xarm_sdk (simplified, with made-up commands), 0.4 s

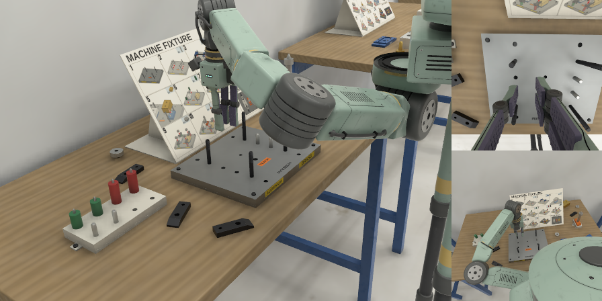R 612 37 133, 0 -1 -100, -29 -96 1, 26. Base. Camera 241 1002 581, 32 -83 -45, -94 -33 -6
arm.set_servo_cartesian([611.9, 36.7, 133.4, 179.5, -0.1, -17.0])
arm.set_gripper_position(185)
base.move(0.0, 0.0, 0.0)

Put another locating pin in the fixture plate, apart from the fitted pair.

arm.set_servo_cartesian([652.8, 128.8, 123.8, 180.0, -0.1, -17.0])
base.move(-0.1, 0.0, 0.0)
